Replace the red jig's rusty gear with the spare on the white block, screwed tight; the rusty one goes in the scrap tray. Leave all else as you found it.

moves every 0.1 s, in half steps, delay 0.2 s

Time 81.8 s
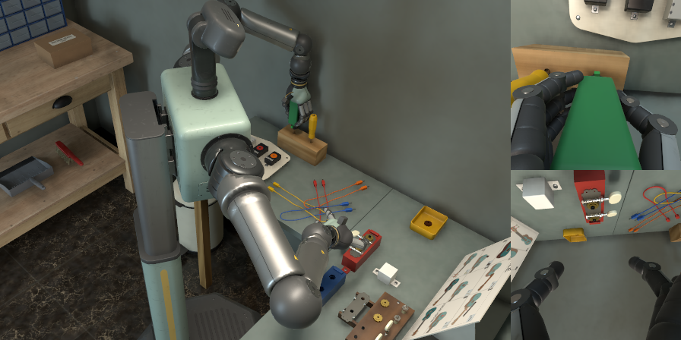C541 R576786517554559560425500567079t500451645i523603629m500548646r477598633e524711404 L545797676499600496425502566036t500527645i523477646m500474646r477477646e479694683

L498498500500500500500
hold
L498500498t500475491i500512496m500514496r500512496
Lt500491498i500504499m500505499r500504499
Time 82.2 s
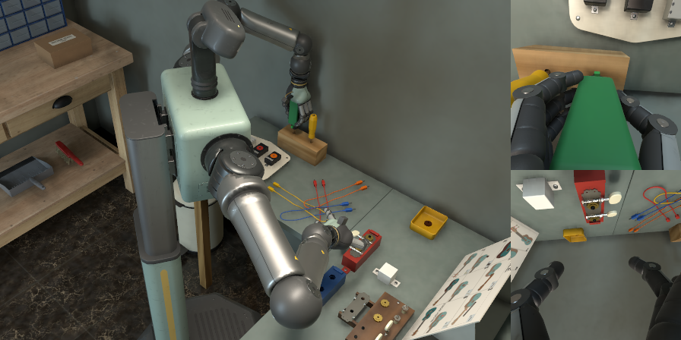C541 R576786517554559560425500567079t500451645i523603629m500548646r477598633e524711404 L545797676499600496425502566036t500527645i523477646m500474646r477477646e479694683

L498500500t500501500i500499500m500499500r500499500
hold
Li500499500
Lt500501500m500499500r500499500
Lt500502500i500497500m500497500r500497500
Lt500503500i500496500m500497500r500496500
Lm500497500
Lt500501500i500499500r500499500
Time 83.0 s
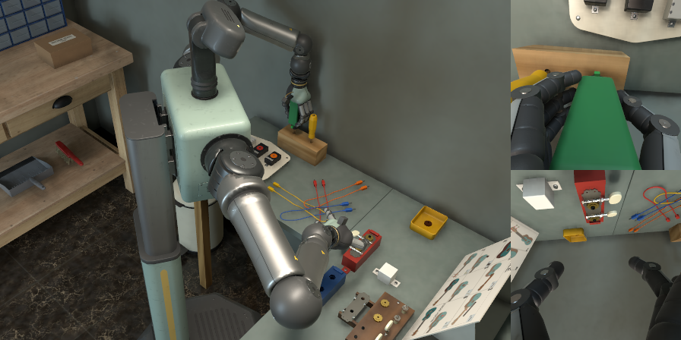C541 R576786517554559560425500567079t500451645i523603629m500548646r477598633e524711404 L545797676499600496425502566042t500530645i523473646m500470646r477473646e479695684

L498494500i500499500m500499500r500499500
L498472500i500499500m500501500r500499500
L498444500
L498418500i500499500r500499500
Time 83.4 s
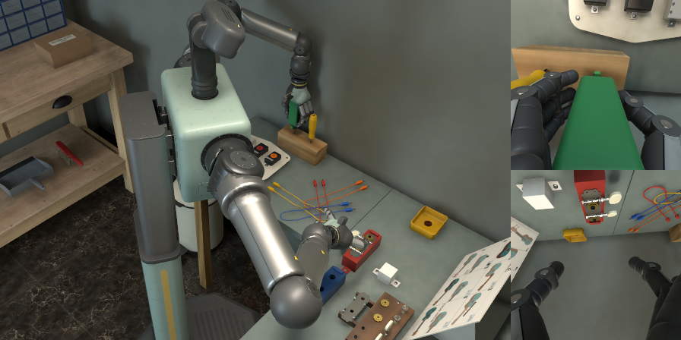C541 R576786517554559560425500567079t500451645i523603629m500548646r477598633e524711404 L545796676499600495425502566046t500532645i523471646m500468646r477471646e479694684

L498400498t500502500i500497500m500499500r500497500
L498392498500500498500t500505500i500495500m500496500r500495500e486464496
L497392495501500494500t500502500i500498500m500499500r500498500e479456495
L491424482499500480500t500504500i500496500m500496500r500496500e441488505
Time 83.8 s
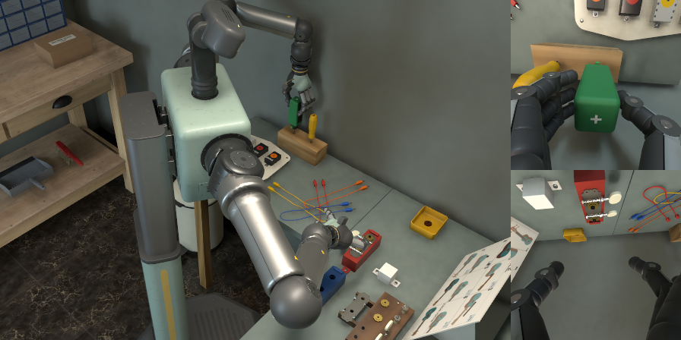C541 R576786517554559560425500567079t500451645i523603629m500548646r477598633e524711404 L545778676500600495425503566046t500532645i523469646m500469646r477469646e474688683

L486460470498500461500t500502500i500498500m500498500r500498500e401536513
L483482465497500453500t500505500i500495500m500495500r500495500
L485488465497500453500t500502500i500498500m500499500r500498500
L487490464497500453500t500505500i500496500m500496500r500496500
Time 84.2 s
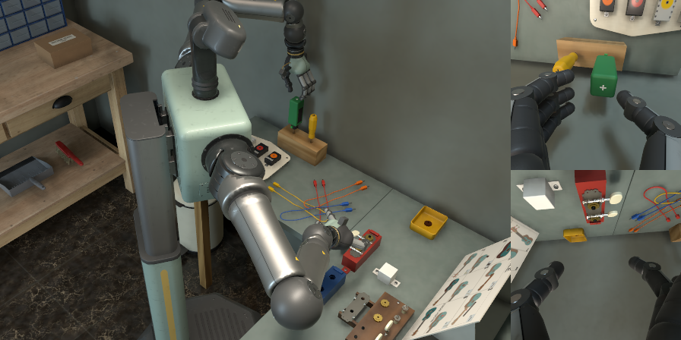C541 R577787516554559560425500567079t500451645i523603629m500548646r477598633e524711404 L544764671520598495427519566053t500536645i523465646m500465646r477466646e455694685

L490490462497500453500t500502500i500499500m500498500r500498500
L489490464499500455500t500505500i500495500m500495500r500495500
L489492468498500459500t500502500i500498500m500498500r500498500e407578458
L492494474499500469500t500505500i500495500m500496500r500496500e433562462
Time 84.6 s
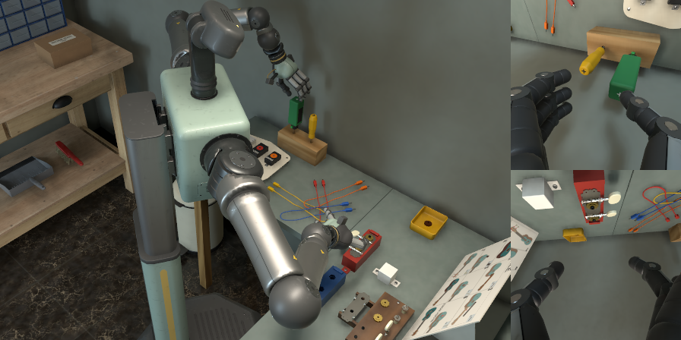C541 R576786517554559560425500567079t500451645i523603629m500548646r477598633e524711404 L543761663554584494439544565059t500539645i523462646m500462646r477462646e432715681

L492496483499500480500t500507500i500493500m500493500r500494500e458546469
L497496491500502488500t500510500i500491500m500490500r500490500e476524482
Lt500511500i500489500m500489500r500489500
Lt500509500i500491500m500491500r500491500
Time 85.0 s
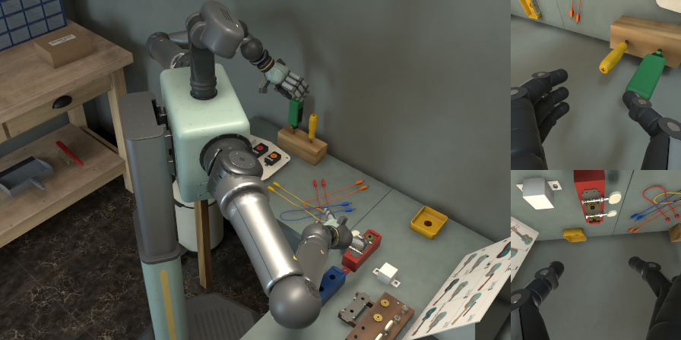C541 R576786517554559560425500567079t500451645i523603629m500548646r477598633e524711404 L542760659570571494449556565071t500545645i523456646m500456646r477456646e421725674

Lt500506500
hold
Lt500502500
hold
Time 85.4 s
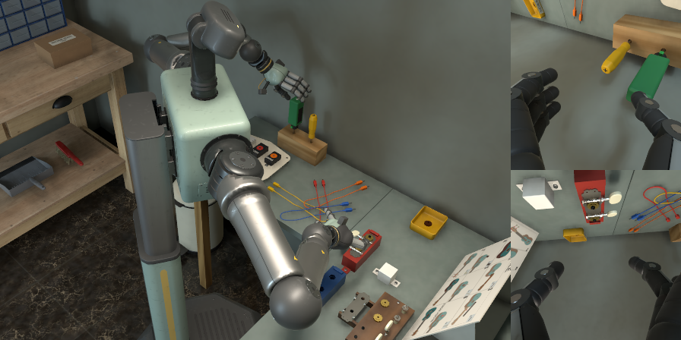C541 R576786517554559560425500567079t500451645i523603629m500548646r477598633e524711404 L542760659570571493449556566090t500554645i523446647m500446646r477447647e421725674

hold
hold
L496498499
hold
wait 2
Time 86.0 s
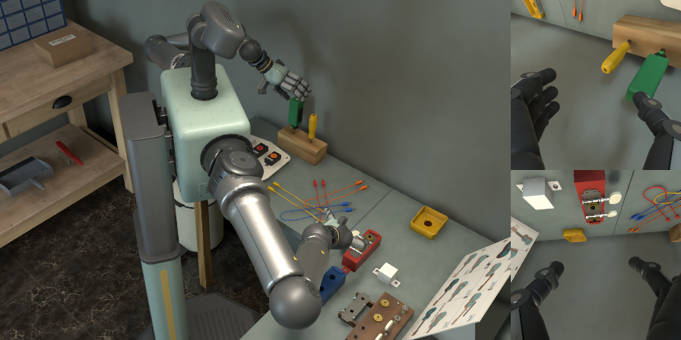C541 R576786517554559560425500567079t500451645i523603629m500548646r477598633e524711404 L541760659570571493450556566092t500555645i523446647m500446646r477446647e420725674

hold
hold
hold
hold
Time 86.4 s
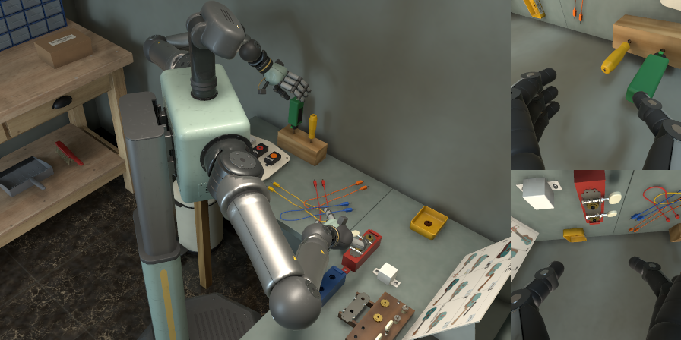C541 R576786517554559560425500567079t500451645i523603629m500548646r477598633e524711404 L541760659570571493450556566092t500555645i523446647m500446646r477446647e420725674

hold
hold
hold
hold
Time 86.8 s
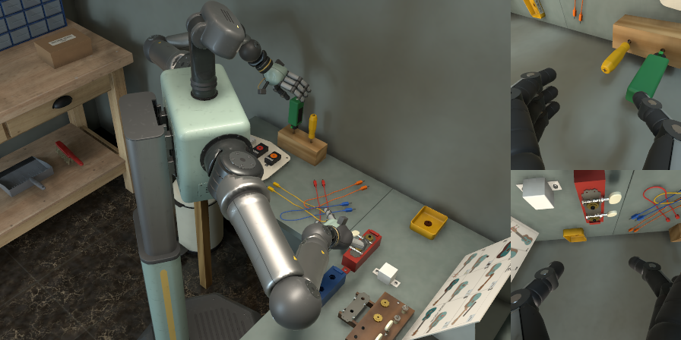C541 R576786517554559560425500567079t500451645i523603629m500548646r477598633e524711404 L541760659570571493450556566092t500555645i523446647m500446646r477446647e420725674

done
